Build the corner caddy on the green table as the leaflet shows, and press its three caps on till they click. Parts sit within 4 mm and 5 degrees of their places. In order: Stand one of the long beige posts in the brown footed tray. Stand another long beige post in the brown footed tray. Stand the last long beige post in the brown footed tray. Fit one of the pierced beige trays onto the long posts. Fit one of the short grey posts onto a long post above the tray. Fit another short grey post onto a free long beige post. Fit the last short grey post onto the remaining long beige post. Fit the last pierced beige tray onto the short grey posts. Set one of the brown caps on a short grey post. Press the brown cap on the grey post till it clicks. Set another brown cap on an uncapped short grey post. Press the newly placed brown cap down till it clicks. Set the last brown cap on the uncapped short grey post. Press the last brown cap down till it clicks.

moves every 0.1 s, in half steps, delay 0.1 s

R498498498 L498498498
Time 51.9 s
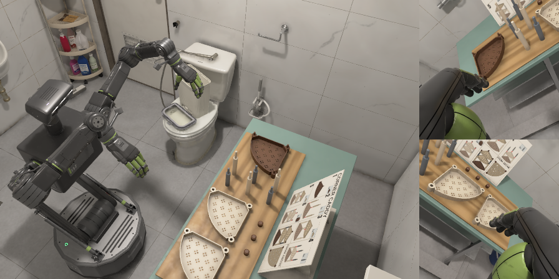C548 R434759448499600500590501456096t515488623i521606624m504606625r487607622l472604602e365732402 L480760555500600500410500543096t515512623i521394624m504394625r487393622l472396602e408749607

R498496498 L498494498
R498488498e502488502 L498486498e500490500
R498476498e502476500 L498476498e500478502
R498464498e502464500 L498464498e500468502
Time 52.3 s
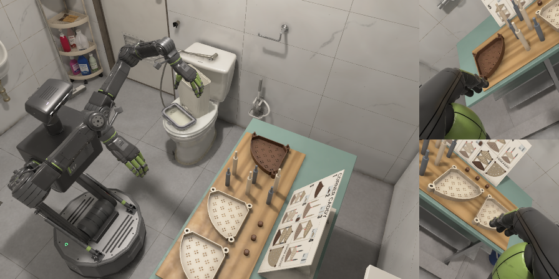C548 R434757448499600500590501456096t515488623i521606624m504606625r487607622l472604602e365731402 L480758555500600500410500543096t515512623i521394624m504394625r487393622l472396602e408748607

R498458498e500458502 L498456500e500460500
R498448498e500454504 L498448500e500454498
R498446500e502454504 L498446498e500452496
R498450500e502454504 L498448498e500452498
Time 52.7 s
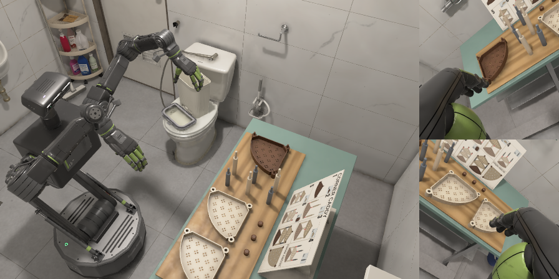C548 R434747448499600500590501456096t515488623i521606624m504606625r487607622l472604602e365723402 L480749555500600500410500543096t515512623i521394624m504394625r487393622l472396602e408739607

R498456500e500456502 L498454498e500458500
R498456498e500458502 L498454500e500458500
R498458498e502460500 L498458500e500462502
R498458498e502460500 L498458498e500460502
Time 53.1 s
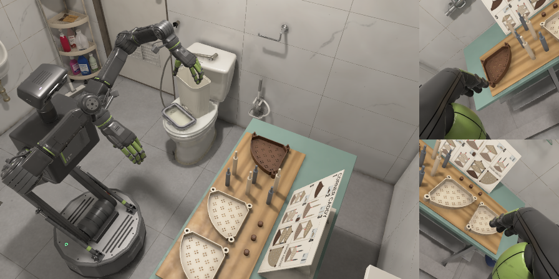C548 R434737448499600500590501456096t515488623i521606624m504606625r487607622l472604602e365713402 L480739555500600500410500543096t515512623i521394624m504394625r487393622l472396602e408729606

R498456500e500458500 L498456498e500458500
R496458498e500458500 L496458498e500460502
R496458498e500458500 L496458500e500462502
R498458498e500458500 L498456500e500460502
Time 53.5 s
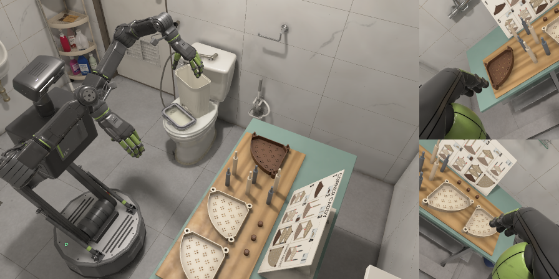C548 R434729448499600500590501456096t515488623i521606624m504606625r487607622l472604602e365704402 L480730555500600500410500543096t515512623i521394624m504394625r487393622l472396602e408720606

R498456500e502456502 L498454500e500458500
R496454500e502456502 L496452498e500456500
R496456500e500456502 L496454498e500458500
R496458498e500458500 L496456498e500460500
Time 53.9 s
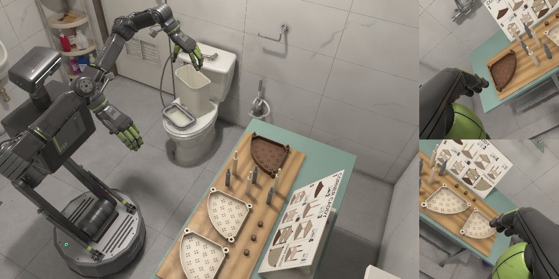C548 R434719448499600500590501456096t515488623i521606624m504606625r487607622l472604602e365695402 L480721555500600500410500543096t515512623i521394624m504394625r487393622l472396602e408711606

R496458498e502458500 L498458498e500460502
R496462500e502460500 L496460500e502464504
R498468500e502462498 L496468500e502470506
R498478498e502474498 L496478500e500478504
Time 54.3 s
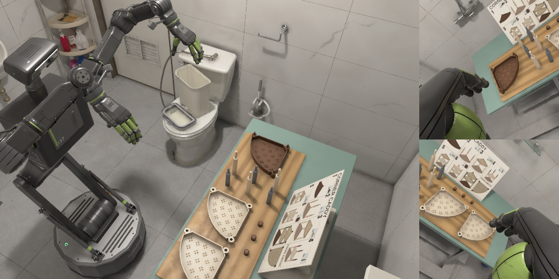C548 R434711448499600500590501456096t515488623i521606624m504606625r487607622l472604602e365686402 L480712555500600500410500543096t515512623i521394624m504394625r487393622l472396602e408702607

R496490498 Le500490502
hold
L496494498
hold
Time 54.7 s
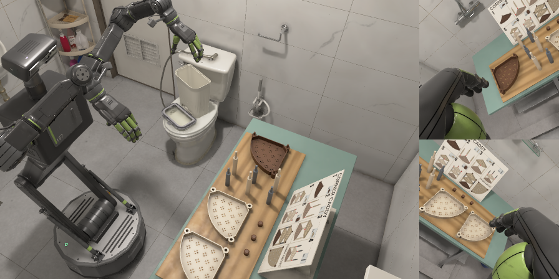C548 R434710448499600500590501456096t515488623i521606624m504606625r487607622l472604602e365682401 L481711555500600500410500543096t515512623i521394624m504394625r487393622l472396602e408699607

hold
hold
B506502494
B517504484
B529507472
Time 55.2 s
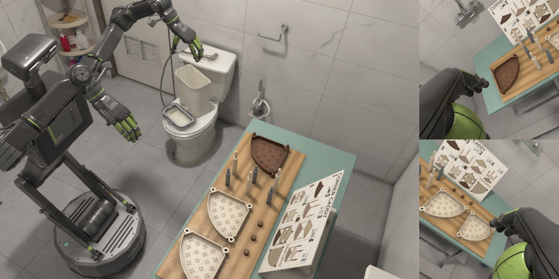C548 R434709447499600500590501456096t515488623i521606624m504606625r487607622l472604602e366682401 L481710555500600500410500544096t515512623i521394624m504394625r487393622l472396602e409699607

B540509463
B548510456
B552511451
B554511449
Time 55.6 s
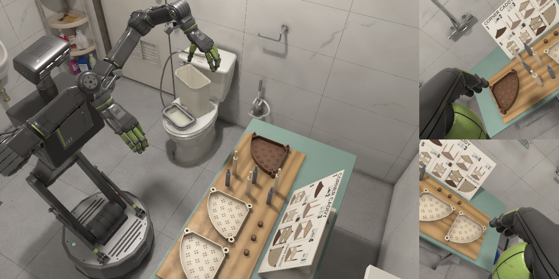C548 R444709434499600499585501447096t515488623i521606624m504606625r487607622l472604602e371683395 L502711536500600500415500553096t515512623i521394624m504394625r487393622l472396602e435699595

B552511451
B546510456
B539509462
B530507471
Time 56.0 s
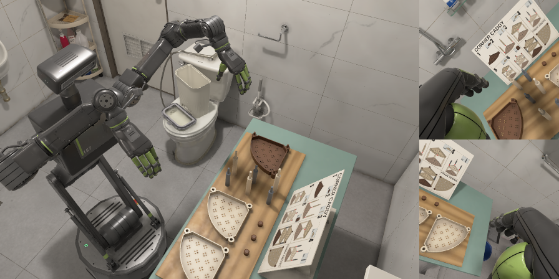C548 R456710413499600500576501435096t515488623i521606624m504606625r487607622l472604602e377682386 L528711505500600500424500565096t515512623i521394624m504394625r487393622l472396602e470699574

B519504482
hold
hold
hold
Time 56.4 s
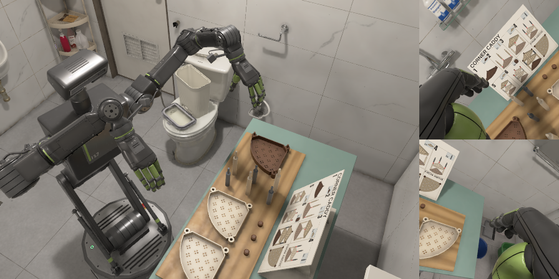C548 R460710404499600500572501430096t515488623i521606624m504606625r487607622l472604602e378682382 L537711491500600500428500569096t515512623i521394624m504394625r487393622l472396602e483699564

hold
hold
hold
hold
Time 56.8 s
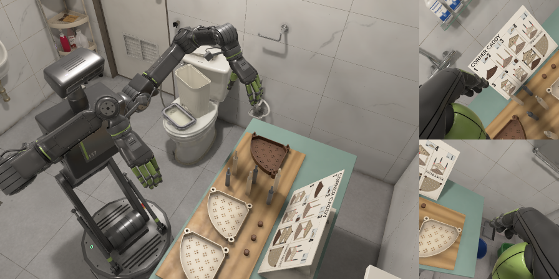C548 R458709405499600500572500431096t515488623i521606624m504606625r487607622l472604602e379682382 L535710493500600500428500569096t515512623i521394624m504394625r487393622l472396602e483699564

hold
hold
hold
R496498500 L502528506498496496500t500494501i500506501m500507500r500507500l500505503
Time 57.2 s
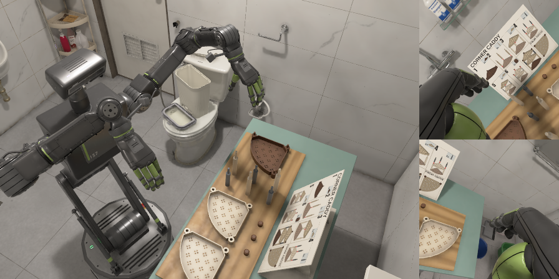C548 R459709405499600500572501431096t515488623i521606624m504606625r487607622l472604602e379682382 L536711492500600500428500569096t515512623i521394624m504394625r487393622l472396602e483699564

L509562511494494494500t500489501i500512501m500512500r500512500l500509505
L515588513490492493500t500488501i500514501m500512500r500512500l500509504
L519598511490490493500t500487500i500512500m500512500r500512500l501510504
L522604506490492493500t500488500i500511500m500512500r500512500l501508503
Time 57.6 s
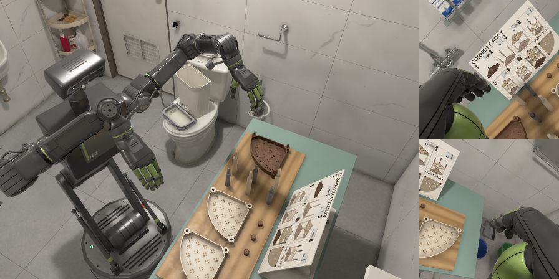C548 R459709404499600500572501431096t515488623i521606624m504606625r487607622l472604602e379682382 L538722494504600496425505566082t515502624i521406626m504404625r487404622l472404606e485712569

L526600498490492493500t500488500i500511500m500512500r500512500l500516502
L533598488492492493500t500487500i500511500m500512500r500512500l500514501
L540594481494492496500t500497500i500501500m500501500r500506500l500505500e505580484
L544584473498492500500t501485498i500507499m500504499r500505500l500501499
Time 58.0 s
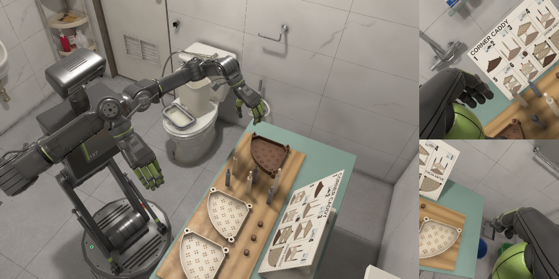C548 R459709405499600500572501431096t515488623i521606624m504606625r487607622l472604602e379683382 L545745493509599489422514560053t515487624i521420626m504419625r488419622l472421610e491742568

L549576467498492500500t500498500i500504500m500505500r500504500l500501500
L540554477498492500500t500497500m500505500e506462498
L527530484500496500500t500501500i500501500m500500501e513500485
L521516486500498500500t501485497i500508498m500502499l500501500e520530471
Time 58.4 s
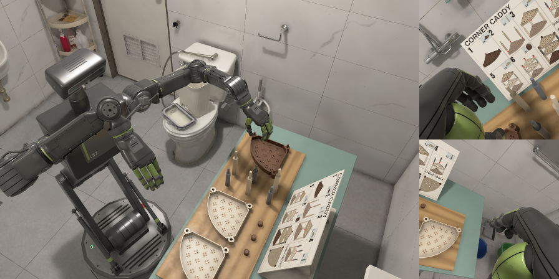C548 R459709404499600500572501431096t515488623i521606624m504606625r487607622l472604602e379682382 L555761487509599488418514556041t515480624i521425625m504424625r488425622l472422609e491741568

L517516483502498500500t500498500i500502500m500501500
L515518485502496502500t499503501i500499501m500502500
L515516485i500496501
L519518483502496502500
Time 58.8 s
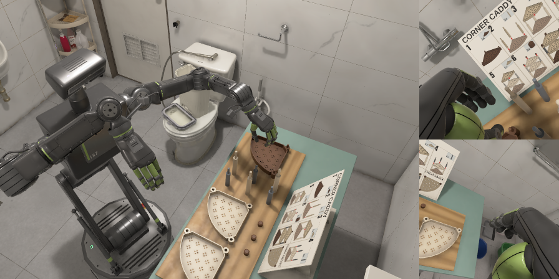C548 R459709404499600500572501431096t515488623i521606624m504606625r487607622l472604602e379683382 L559766484508599489417513555034t515476624i521428625m504425625r488425622l472423609e495748561

L536532469504494502500
L556548450508492507500
L565554441509492509500
L562550442511492509500
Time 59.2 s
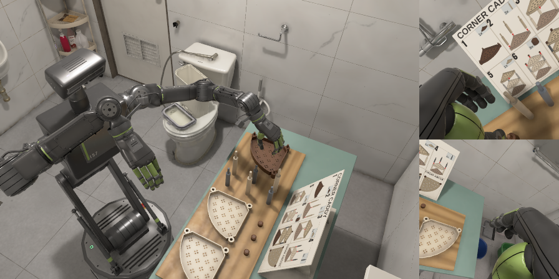C548 R459709405499600500572501431096t515488623i521606624m504606625r487607622l472604602e379683382 L567773477505600493415508552039t515480625i521426625m504426625r488425622l472423609e500757548

L545538455510494505500
L528524470506496502500
L513508489504496500500
L502500498
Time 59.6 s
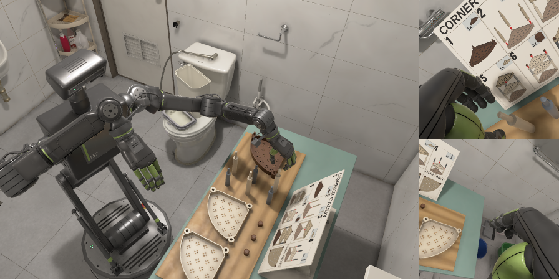C548 R459710404499600500572501431096t515488623i521606624m504606625r487607622l472604602e379682382 L578782467500600500412500548039t515480625i521426625m504426625r488425622l472423609e505759530

hold
hold
hold
hold
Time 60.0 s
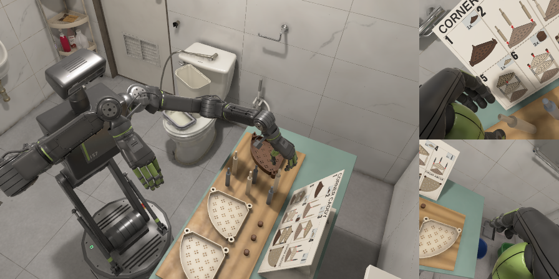C548 R459709405499600500572501431096t515488623i521606624m504606625r487607622l472604602e379682382 L579783467500600500412500547039t515480625i521426625m504426625r488425622l472423609e506759529

L496496500
L494494500
hold
hold
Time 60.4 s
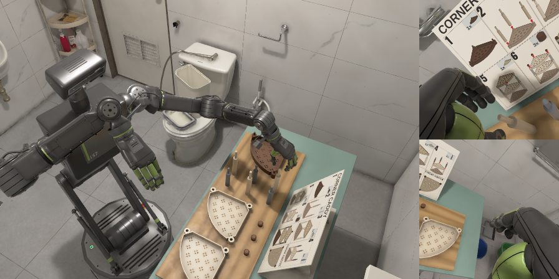C548 R459709404499600500572501431096t515488623i521606624m504606625r487607622l472604602e379682382 L578782467500600500412500547039t515480625i521426625m504426625r488425622l472423609e506759529

hold
L498530498t500494500i500505500m500505500r500505500l500504500
L498562494
L498574496t500494500i500505500m500505500r500505500l500504500
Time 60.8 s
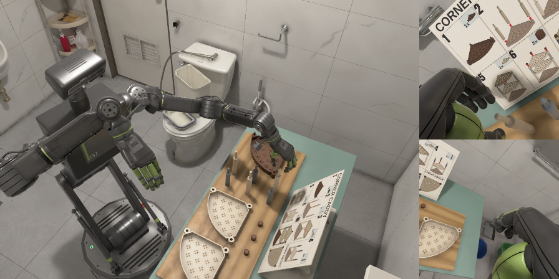C548 R459709404499600500572501431096t515488623i521606624m504606625r487607622l472604602e379682382 L578787466500600500412500547034t515478625i521428625m504428625r488428622l472425609e505760529

L498566500t500495500i500505500m500505500r500505500l500505500
L496554500t500496500i500505500m500505500r500505500
L496538500t500495500i500505500m500505500r500505500l500505500
L496518500t500496500i500505500m500505500r500505500l500505500
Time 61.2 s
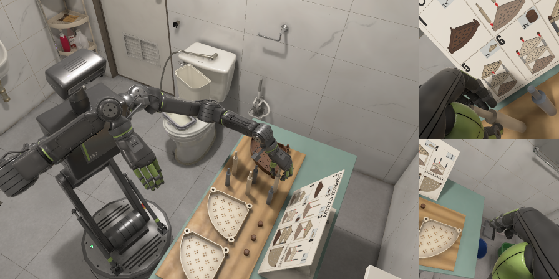C548 R459709405499600500572501431096t515488623i521606624m504606625r487607622l472604602e379682382 L579801466500600500412500548022t515471625i521435625m504434625r488434622l472431609e503766530

Lt500496500i500505500m500505500r500505500l500506500
Lt500495500i500506500m500505500r500505500l500506500
Lt500500499i500500499m500506500r500505500l500506500
L498482500t500496499i500502499m500501499r500506500l501506500
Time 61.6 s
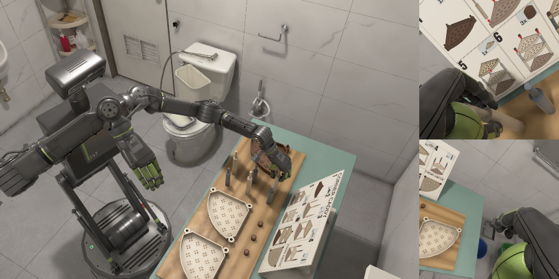C548 R459709404499600500572501431096t515488623i521606624m504606625r487607622l472604602e379682382 L578802466500600500412500547015t515469625i521439626m504439626r488440622l472438610e502767530

L498466500t501491497i500504498
L498444500t501488497i500505499m500500499
L496436502t501491498m500502499
L496454502t501493498
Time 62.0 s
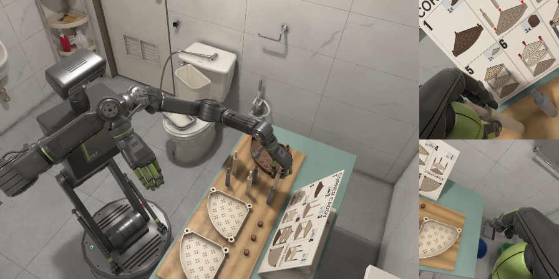C548 R459709405499600500572501431096t515488623i521606624m504606625r487607622l472604602e379682382 L579795466500600500412500547014t515467624i521438626m504439626r488445622l473443610e503765529

L496482500
Li499506498
Lt501493498m500503499
L500496504t501492498
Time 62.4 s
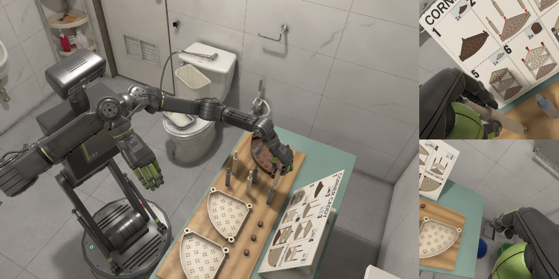C548 R459709404499600500572501431096t515488623i521606624m504606625r487607622l472604602e379682382 L579791466500600500412500547014t515468624i521439625m504439625r488445622l473443609e504763529

L506488525498492500500
L517478547498484500500
L523472572498478500500
L528472586498474500500t502491498
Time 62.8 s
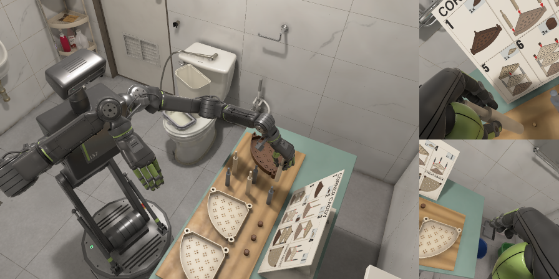C548 R459709404499600500572501431096t515488623i521606624m504606625r487607622l472604602e379682382 L581789473500600499409500541014t515468624i521439625m504439625r488445622l473443609e504762531

L531478595500472498500
L531484595500472498500e495478536
L531488595500470498500
L529492592498472498500t501491497i500507498
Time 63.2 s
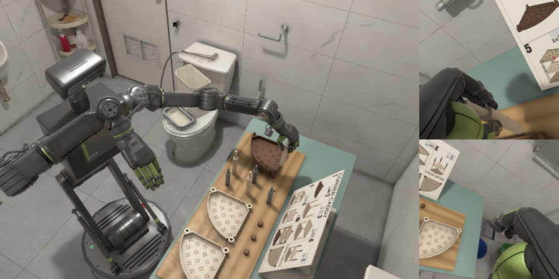C548 R459709405499600500572501431096t515488623i521606624m504606625r487607622l472604602e379682382 L589785493501600499402501521014t515468624i521439625m504439625r488445622l473443609e503758539

L529496592498472498500t501490497
L529496594498470498500
L528494588500472496500
L526496580500476496500
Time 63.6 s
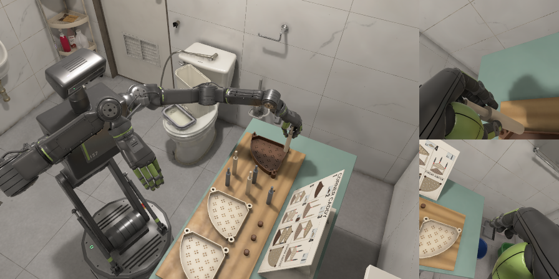C548 R459709405499600500572501431096t515488623i521606624m504606625r487607622l472604602e379682382 L596784513503600498400503499013t515467624i521439625m504439625r488445622l473443609e502755544

L520494558500480496500
L511494539500486498500
L505496518
hold
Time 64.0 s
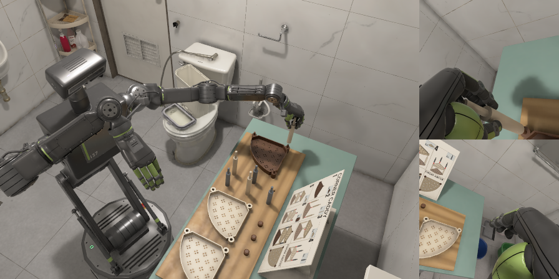C548 R459709405499600500572501431096t515488623i521606624m504606625r487607622l472604602e379682382 L601784525504600498401504486013t515467624i521439625m504439625r488445622l473443609e503753545

L496496498500500498500
Lm501504498
hold
L496500502
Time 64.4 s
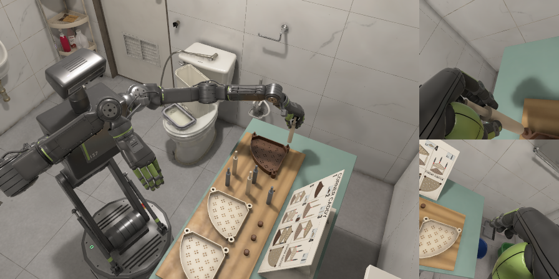C548 R459709404499600500572501431096t515488623i521606624m504606625r487607622l472604602e379682382 L601784524505600498401505486013t515467624i521439625m504439625r488445622l473443609e502753545

L496510502
L496518500502500500500
L496522500
L496522500
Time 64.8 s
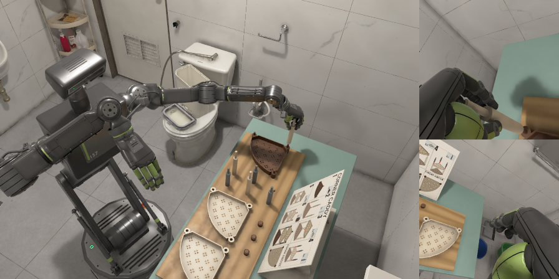C548 R459709405499600500572501431096t515488623i521606624m504606625r487607622l472604602e379682382 L601787525505600499401505486013t515467624i522439625m504439625r488445622l473443609e502754546

L496522500
L496522500
L498522502
L496522502
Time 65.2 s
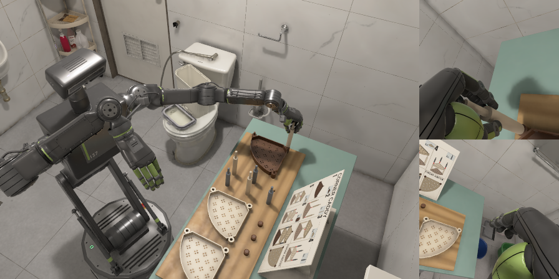C548 R459709405499600500572501431096t515488623i521606624m504606625r487607622l472604602e379682382 L601793525505600499401505486013t515467624i522439625m504439625r488445622l473443609e502756546

L496512500500500500500
hold
hold
hold
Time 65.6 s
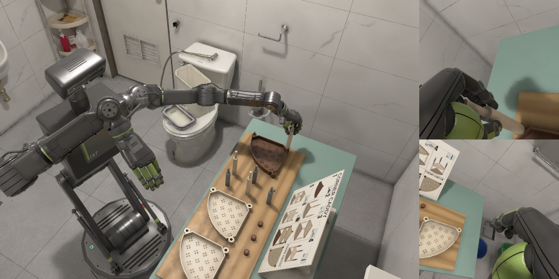C548 R459709404499600500572501431096t515488623i521606624m504606625r487607622l472604602e379682382 L601795525505600498401505486013t515467624i522439625m504439625r488445622l473443609e501757546

L498498500t501493498i499505498m500502499
L498496500t500498500i500502500m500501500
L496492500t500501500i500499500m500499500r500499500l500499500
L496484500t500503500i500497500m500497500r500496500l500496500
L496458500t500505500i500495500m500495500r500494500l500494500
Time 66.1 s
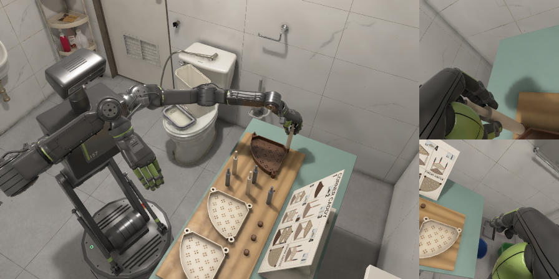C548 R459709405499600500572501431096t515488623i521606624m504606625r487607622l472604602e379682382 L601795525505600499401504486015t515469625i522438626m504439625r488445622l473443610e501757545

L496430500t500513500i500487500m500487500r500481500l500486500
L490406497t500510500i500489500m500489500
L480398493500498500500i500493500l501490500
L449422478502498500500l500493500
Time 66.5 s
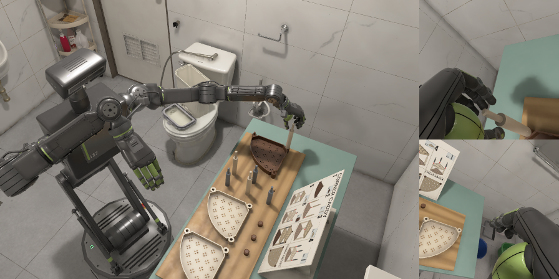C548 R459709405499600500572501431096t515488623i521606624m504606625r487607622l472604602e379682382 L601782525505600499401505486037t514479625i522427626m504428625r488429622l473430610e503753545

L417458462502498500500e476490556
L399486454
R496498502 L395502452502502502500
L395508450502504504500
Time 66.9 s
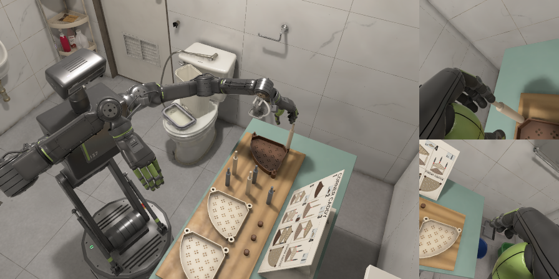C548 R459709404499600500572501431096t515488623i521606624m504606625r487607622l472604602e379682382 L586772518506600500401506485040t514481624i522425626m504425625r488425622l473424610e498749556

L396512448500504506500
L398512448500504506500
L398512448500506506500
L398510448498508504500
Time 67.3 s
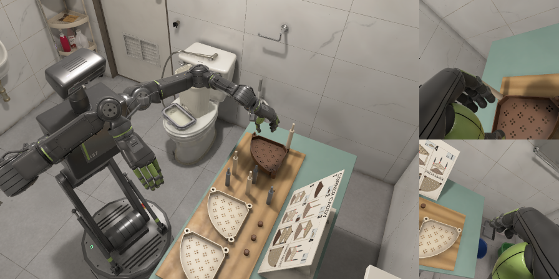C548 R459710405499600500572501431096t515488623i521606624m504606625r487607622l472604602e379683382 L564774507504600501401504488040t514481624i522425626m504425625r488425622l473423610e493744565

L400514448498510504500
L406522449500510506500
L419528450500510504500
L443528458500508502500
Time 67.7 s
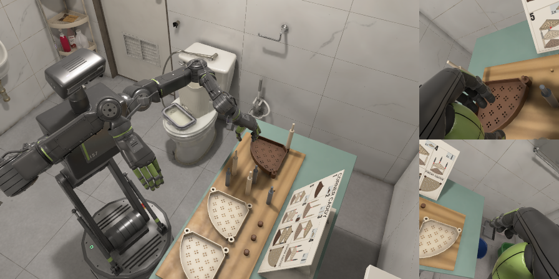C548 R459709405499600500572501431096t515488623i521606624m504606625r487607622l472604602e379682382 L543778497501600500400501494040t514481624i522425626m504425625r488425622l473423610e491740567

L464522471500506502500
L481512485
hold
hold
